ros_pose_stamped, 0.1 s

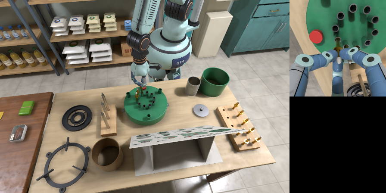R 175 -353 166, 2 0 -100, 43 -90 1, 4, tips 0 -9 146, 10 6 146, -8 4 146. Base. Camera 654 -610 766, -52 30 -80, 52 86 -1
pose: {position: {x: 0.1752, y: -0.3525, z: 0.1663}, orientation: {x: 0.975, y: 0.221, z: 0.012, w: 0.003}}
gripper: {position: 0.0037}
thumb: {thumb_x: 0.0000, thumb_y: -0.0087, thumb_z: 0.1457}
index: {index_x: 0.0103, index_y: 0.0056, index_z: 0.1460}
middle: {middle_x: -0.0079, middle_y: 0.0045, middle_z: 0.1461}
base: {forward: 0.0000, left: 0.0000, turn_left: 0.000}

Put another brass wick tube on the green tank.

pose: {position: {x: 0.1752, y: -0.3525, z: 0.1613}, orientation: {x: 0.975, y: 0.221, z: 0.012, w: 0.003}}
gripper: {position: 0.0034}
thumb: {thumb_x: 0.0000, thumb_y: 0.0058, thumb_z: 0.1371}
index: {index_x: -0.0097, index_y: -0.0056, index_z: 0.1321}
middle: {middle_x: 0.0129, middle_y: -0.0039, middle_z: 0.1331}
base: {forward: -0.0003, left: -0.0001, turn_left: 0.000}
